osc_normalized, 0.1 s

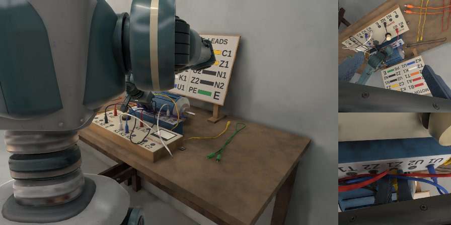R 571 -122 81, 62 -28 -73, 41 91 0, 11. L 418 182 402, 32 -42 -85, 95 19 26, 110. Base. Camera -429 -255 456, 93 4 -37, 4 -100 0

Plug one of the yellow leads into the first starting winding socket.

[0.000, 0.000, 0.000, 0.000, 0.000, 0.000, 0.99, 0.000, 0.000, 0.000, 0.000, 0.000, 0.000, -1.00, 0.000, 0.000, 0.000]
